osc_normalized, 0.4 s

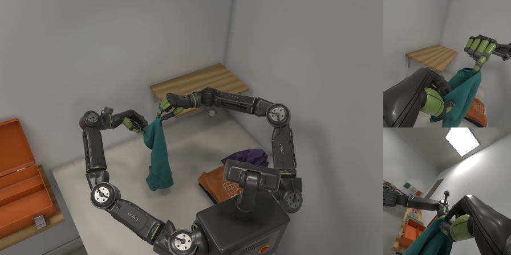R 507 90 473, 6 81 -59, 5 59 81, 0, tips 19 40 123, 16 56 125, 6 45 62, -10 43 56, -22 42 51. L 536 150 408, -53 -62 -58, -71 69 -10, 15, tips 16 -31 124, 21 -61 125, 4 -61 125, -13 -61 122, -28 -63 109. Base. Camera -451 496 1429, 62 -36 -70, -46 -89 5

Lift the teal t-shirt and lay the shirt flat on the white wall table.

[0.000, 0.000, 0.000, 0.000, 0.000, 0.000, 1.00, 0.000, 0.000, 0.000, 0.000, 0.000, 0.000, 0.000, 0.000, 0.000, 0.000, 0.000, 0.000, 0.000, 0.000, 0.000, 0.018, -0.020, 0.001, 0.000, 0.000, 0.000, 0.94, -0.001, -0.032, 0.000, 0.000, 0.037, 0.001, 0.000, 0.038, 0.001, 0.000, 0.040, 0.000, 0.005, 0.043, 0.000, 0.000, 0.000, 0.000]
